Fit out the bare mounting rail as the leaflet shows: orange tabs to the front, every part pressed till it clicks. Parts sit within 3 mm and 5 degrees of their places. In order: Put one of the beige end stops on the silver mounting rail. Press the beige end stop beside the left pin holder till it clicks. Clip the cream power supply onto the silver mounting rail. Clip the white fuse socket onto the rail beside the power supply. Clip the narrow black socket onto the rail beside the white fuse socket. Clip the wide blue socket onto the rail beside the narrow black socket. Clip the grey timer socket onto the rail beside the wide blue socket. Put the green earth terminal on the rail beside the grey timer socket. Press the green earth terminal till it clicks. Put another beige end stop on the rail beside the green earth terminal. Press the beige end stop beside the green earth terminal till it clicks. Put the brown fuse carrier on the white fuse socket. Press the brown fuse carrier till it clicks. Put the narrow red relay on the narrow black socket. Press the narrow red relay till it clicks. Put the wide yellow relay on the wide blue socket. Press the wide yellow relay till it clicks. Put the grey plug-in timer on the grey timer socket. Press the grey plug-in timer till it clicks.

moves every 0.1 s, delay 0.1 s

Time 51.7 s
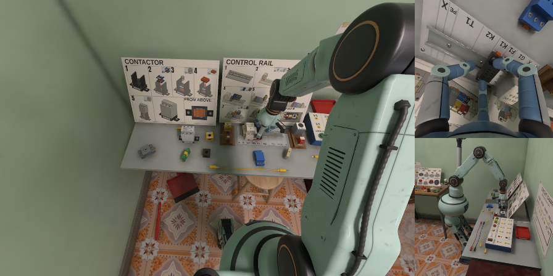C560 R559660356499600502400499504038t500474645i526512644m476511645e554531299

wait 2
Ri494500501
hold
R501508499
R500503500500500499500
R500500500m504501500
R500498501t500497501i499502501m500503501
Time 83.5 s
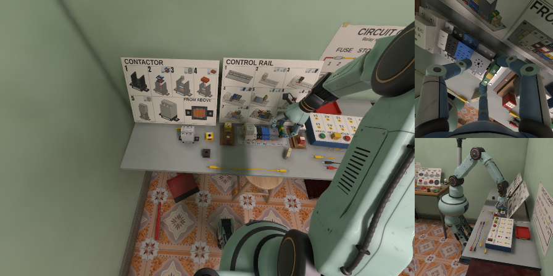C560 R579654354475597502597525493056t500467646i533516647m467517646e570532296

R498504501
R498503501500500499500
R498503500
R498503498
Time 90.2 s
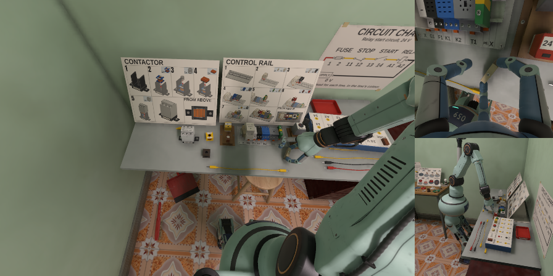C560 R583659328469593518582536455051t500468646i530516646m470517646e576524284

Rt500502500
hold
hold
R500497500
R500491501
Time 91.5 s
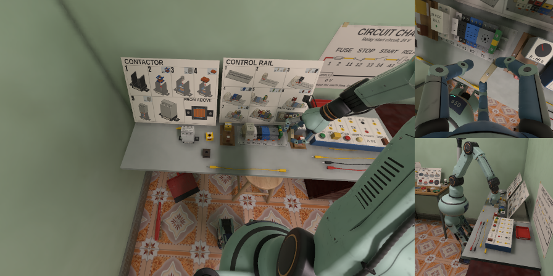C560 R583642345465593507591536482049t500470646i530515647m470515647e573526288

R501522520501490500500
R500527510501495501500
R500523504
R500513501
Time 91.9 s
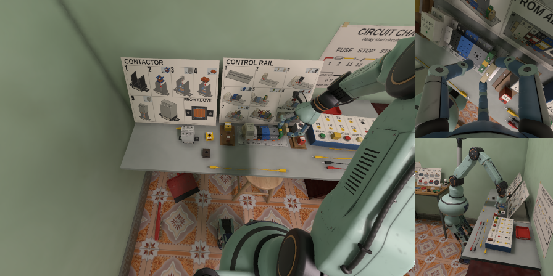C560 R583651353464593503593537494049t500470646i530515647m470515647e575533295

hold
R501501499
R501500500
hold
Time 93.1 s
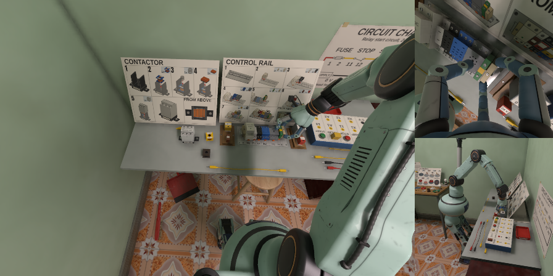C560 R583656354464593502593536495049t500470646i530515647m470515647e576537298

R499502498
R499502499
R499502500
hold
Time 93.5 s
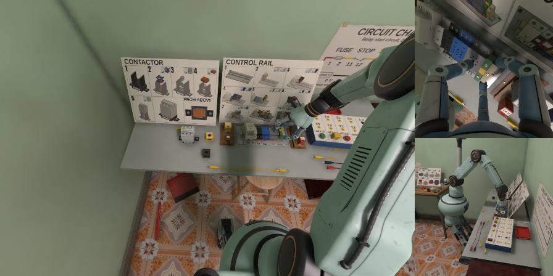C560 R582657353464593502593536495049t500470646i530515647m470515647e576537298

R500501500
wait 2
Ri496500499m504500499
R499502500t500496500i499502499m501502499
R499501500t500491501i503504500m497504500
R500498500500500499500t500490501i505505500m495505500
R500493500500500496500i505505501m495505501
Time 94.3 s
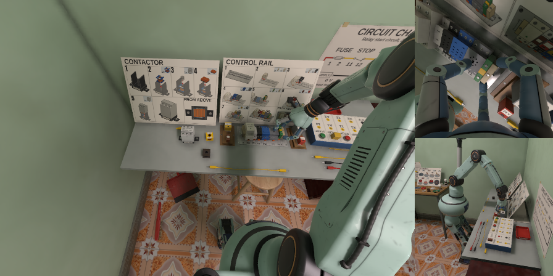C560 R582657353464593502593536495058t500463646i532518646m468518646e575537298

R499489500500500491500t500507500i495498500m505498500
R498491499499500484500t500512500i490494500m510495500
R498494499498500479500t500512500m510494500
R498498500498500479500t500511500i490494500m510494500
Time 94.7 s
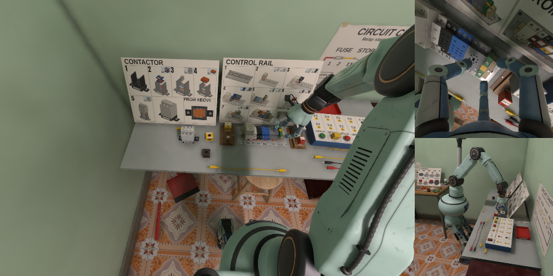C560 R582654353485599501599515495044t500471647i527515647m473516646e568531295

R499499501499499483500t500505500i500501500m504497500
R499500501500499491500t500505500i502502500m504497500
R500500500t500501499i498499499m502499499
R500501499500500499500t500504498i493495498m505497498
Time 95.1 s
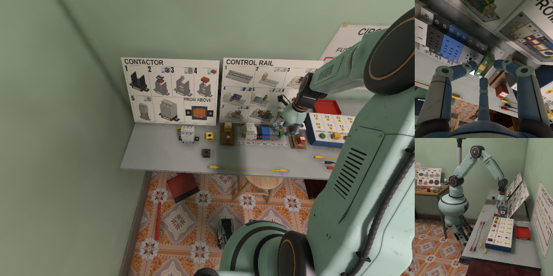C560 R582654353500600501600500495035t500477647i525515647m479512646e563529295

R500501500t500503500i496497500m504498500
R500502500i497498501
R500503500i498499501
R500505500i496498500
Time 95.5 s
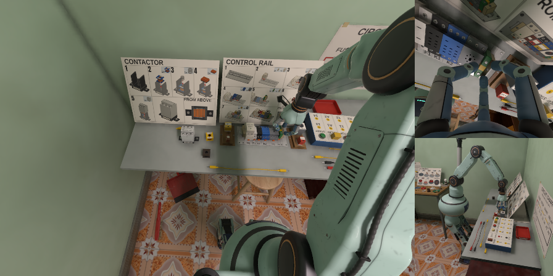C560 R582655353501600501600499496026t500480646i520511647m482510646e563529295

R500506500t500503499i496498498m504498498
R499509499t500504498i496498498m505498498
R499511499
R499511500
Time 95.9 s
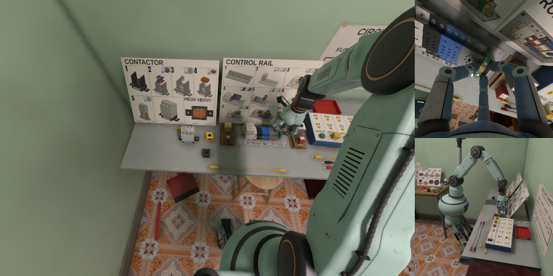C560 R582656354501600501600499496020t500483645i517510644m485509644e563530296

R499510500t500502500
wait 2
R500503500t500501500
R499497500500500500500t500498500i500500502m499501502
R499493500500498499500t500495501i503501502m495503502
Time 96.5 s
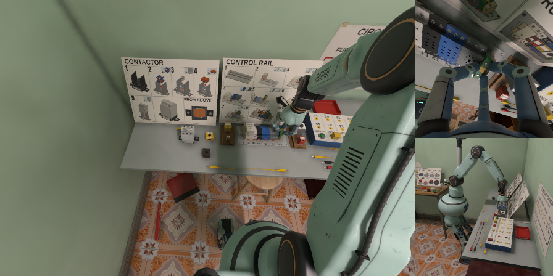C560 R582655353501600501600499496019t500483646i516510644m486508644e563530295

R497489500500495499500t500494501i504502502m494503502
R491481499499486500500
R485475498498477499500t500494500i505503501m494503501
R479477497499469498500t500492500i507504500m492504500
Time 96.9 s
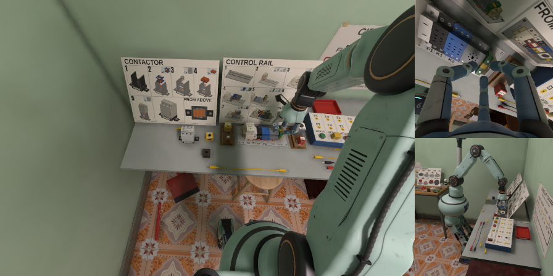C560 R579649353502600501599498511029t500477647i520511647m481511646e560525291

R475485496498464498500m493504500
R474492496498461498500
R474498497498461498500
R474500496499461498500
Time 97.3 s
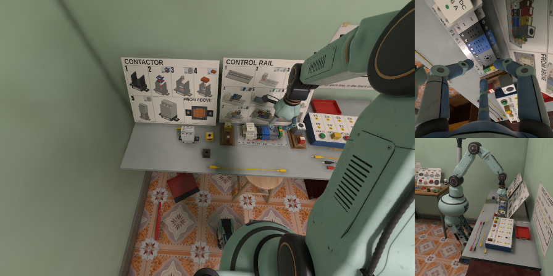C560 R569643351506600501580495560044t500470647i526515647m474515646e554522287

R474500496500460498500
R474500495500461498500
R474500496500461498500
R474500496500460498500
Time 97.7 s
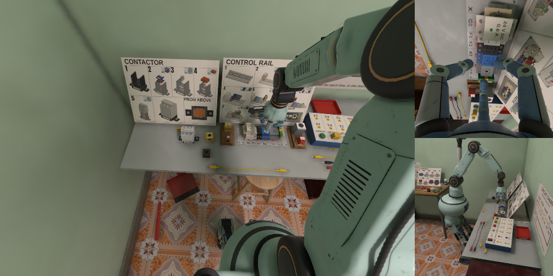C560 R557643350508600505531493595045t500469647i526515647m473515647e549519284

R475501496501461498500
R474500496502460499500
R475500495502461499500
R475500495502460499500
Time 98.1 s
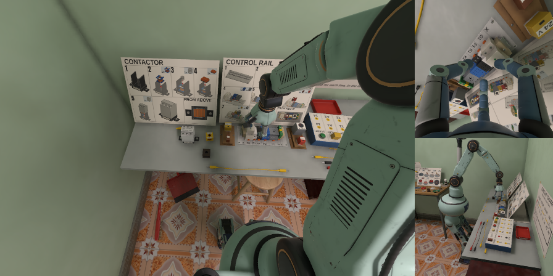C560 R548643348507599511480491597045t500469647i526515647m473515647e546518282

R474500496502460499500
R474500496502460500500
R475501496502460501500
R475503496502461501500
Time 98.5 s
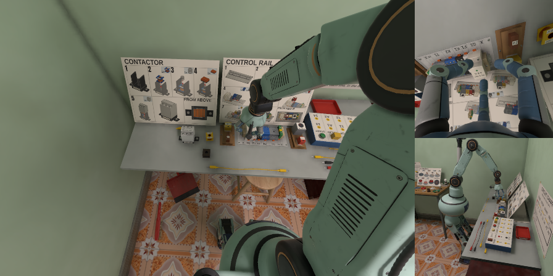C560 R535643346500599517423489563045t500469647i526515647m473515647e543516279

R476505496502462501500
R479512497502466501500
R483519498501473501500
R489517499501483501500
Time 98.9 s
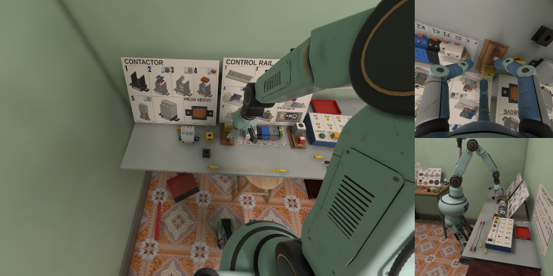C560 R525647345490598517402488515045t500469647i526515647m473515647e541518282

R495511499501491501500
hold
hold
R500500500
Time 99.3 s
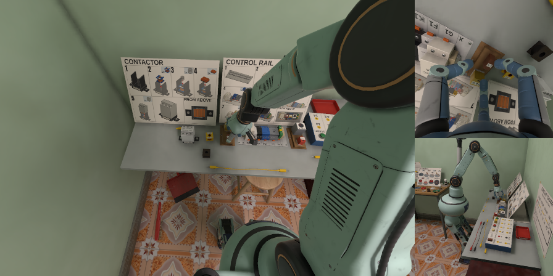C560 R523651345487598517401487503045t500469647i526515647m473515647e541519284

hold
R500501500
R499504500
R499508501499499500500
R499512501
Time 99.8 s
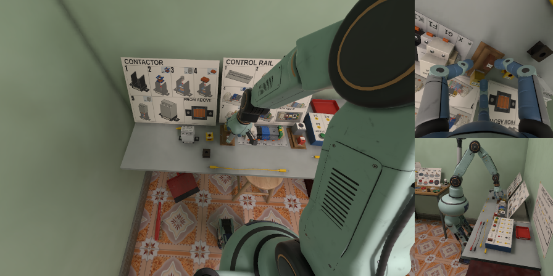C560 R522652345487598517401487503045t500469647i526515647m473515647e541520285

R500513501
R500513500
R500510500t500505500i496498500m504498500
R500507500
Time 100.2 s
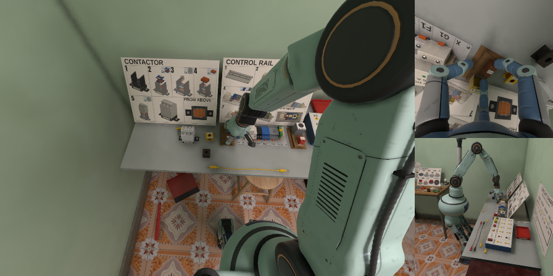C560 R522657345487598516401487502045t500469647i526515647m473515647e540523289

R500504500t500505500i496498500m504498500
Rt500505500i496498500m504498500
Rt500501500i499499500m501500500
Rt500503498i495497498m505497498
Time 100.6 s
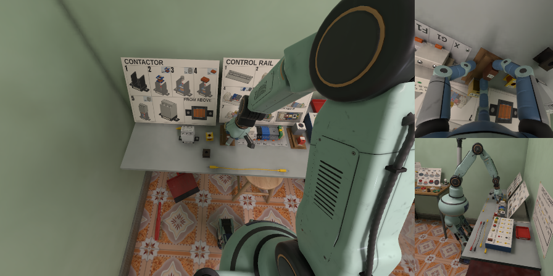C560 R522659345487598516401487502035t500476647i523513647m477513647e540524290

hold
Rt500504499i494497498m506497498
hold
hold
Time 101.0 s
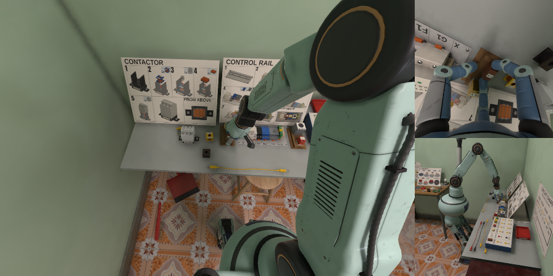C560 R522659345487598516401487502031t500479645i522511646m477512646e540524290

R500497500
R501492500
R504480501501500500500
R509468502
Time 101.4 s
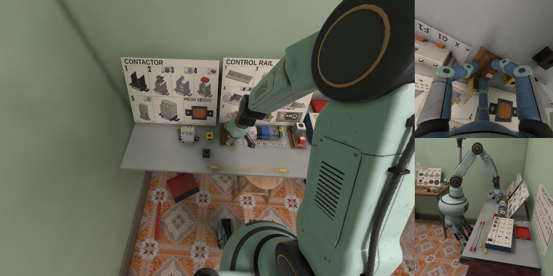C560 R523657345487598516401487502030t500480645i522511646m477511646e541522287

R521462505
R535463509
R549472514
R555485516500500500500
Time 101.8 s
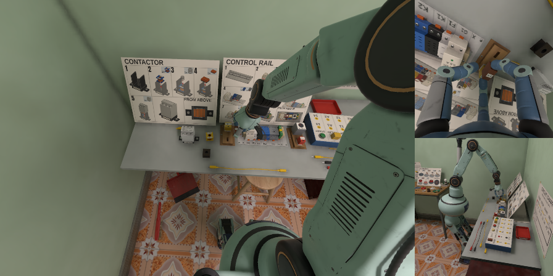C560 R534641348487598517401486502030t500480645i522511646m477511646e547516278

R552500515
R542512512
R527523508
R514528504501501500500
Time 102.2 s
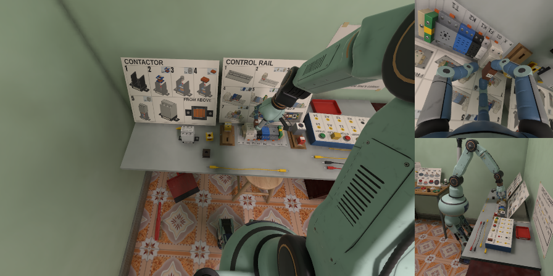C560 R553641353486598516401486502030t500480645i522511646m477511646e553518282

R505522501
R501513500
R500506499
hold
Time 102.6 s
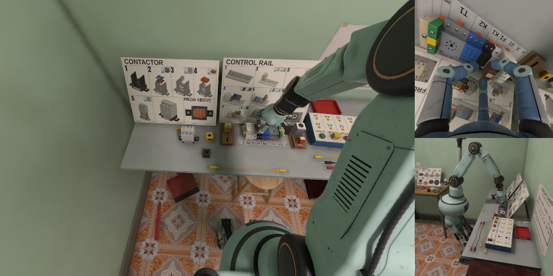C560 R557651354486598517401486503030t500480645i522511646m477511646e555523288

hold
hold
R496500501
R493501502499500499500
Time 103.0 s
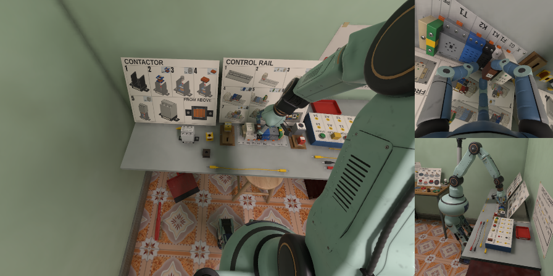C560 R556651354487598517401486503030t500480645i522511646m477511646e555523289

R494502502
R496502501
R498502500
R499503500
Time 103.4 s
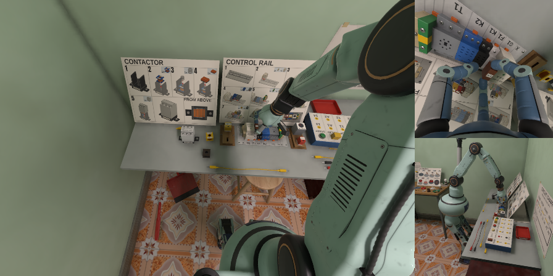C560 R554652355487598517401487503030t500480645i522511646m477511646e554523289

R500503500
R500502500
hold
hold
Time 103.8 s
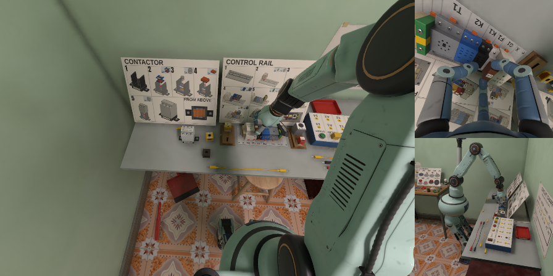C560 R554653355487598517401487503030t500480645i522511646m478511646e554524290

R500502500
Rt500497500i497500499m503500499
R500500501t500493501i501503500m499502500
R500498501t500490501i504505500m496504500
R500491500t500492501i504505500
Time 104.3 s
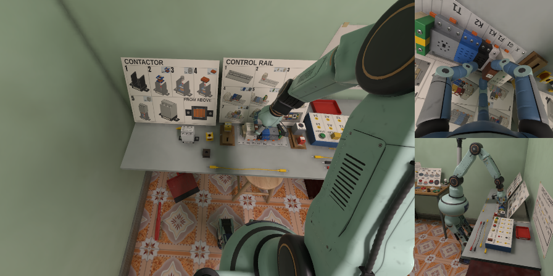C560 R554653355487598517401487503035t500476646i523512646m477512646e554524290

R500484500i504504501m497503501
R499486500498500499500i502501500
R499492501497500498500t500505500i497498500m504498500
R499497501497500498500t500505500
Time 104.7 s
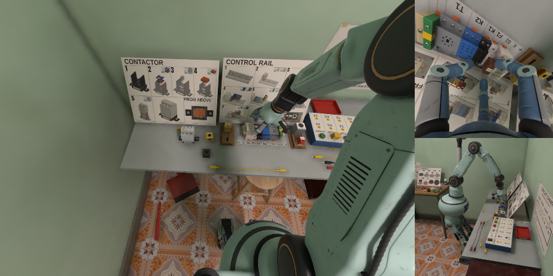C560 R554648355488598516401487503045t500470647i527516647m473515647e554522287

R499499500498501498500t500505500m505497500
R499500500497500498500t500505500i496498500m505497500
R498500501497500497500t500505500i496498500m504498500
R498501501497500497500t500505500m505497500
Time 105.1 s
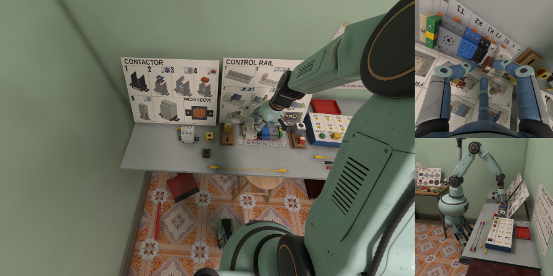C560 R554647355491599511400491504033t500477647i522513646m479512647e552522288

R498500501497500497500t500505500i496498500m505497500
R498500501497500498500t500505500i496498500
R498500501497500498500t500505500i497498500m505497500
R498501500496500497500t500505500i496498500m505497500
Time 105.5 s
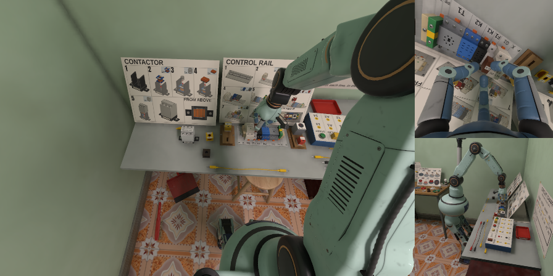C560 R553647355495600507400495504021t500483647i518511646m484509647e551523290

R498501500496500497500t500505500i496498500m505497500
R498500501497500497500t500505500i496498500m505497499
R499500501497500498500t500505500i496497500m505497500
R499503501498500499500t500505500i496497500m505497500
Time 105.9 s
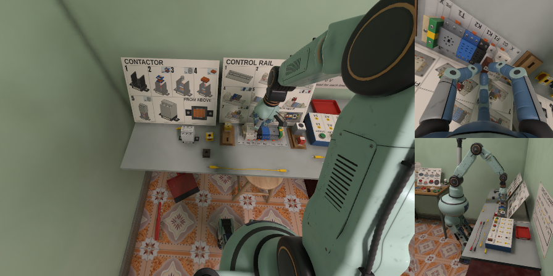C560 R552647355499600502400499504012t500488647i514509646m489506647e550524291

R499506500t500505500i496497500m504498500
R500506500t500505500i496498500m505497500
R500506499i496498500
R500507499i496498500
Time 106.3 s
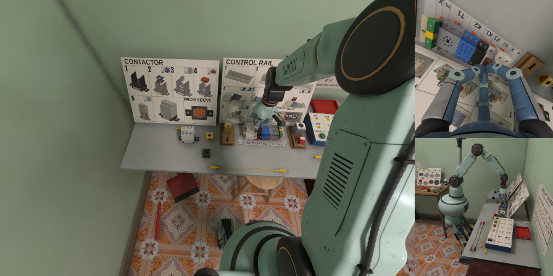C560 R552649356500600501400500505001t500493647i510506647m494504647e550526293

R500508499i496497500
R500510499i495497500
R500510499t500506498i496498498m505498498
R500508499t500506497i495497497m506497497
